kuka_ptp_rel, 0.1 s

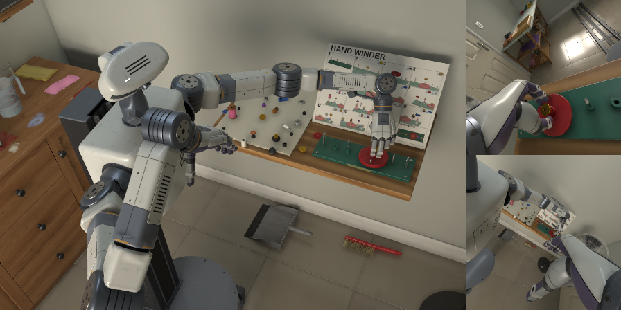R joints -67 130 126 118 -49 89 -172, 299 -118 458, -1 0 -100, 18 98 0, 96, tips 15 -12 123, 21 106 124, 4 106 125, -13 107 122, -28 104 102. L joints 74 45 -71 31 115 -87 -95, 627 452 62, 0 0 -100, -24 97 0, 31, tips 15 -24 124, 24 -70 126, 6 -70 125, -10 -40 66, -22 -39 59. Torso joints 694. Base. Camera 680 -744 1186, -32 64 -70, 93 36 -9

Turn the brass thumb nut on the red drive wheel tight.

R: PTP_REL {A1 0.17, A2 0.13, A3 0.01, A4 0.14, A5 0.02, A6 -0.07, A7 0.27}
L: PTP_REL {A1 -1.98, A2 4.56, A3 0.17, A4 8.63, A5 0.25, A6 7.06, A7 9.77}
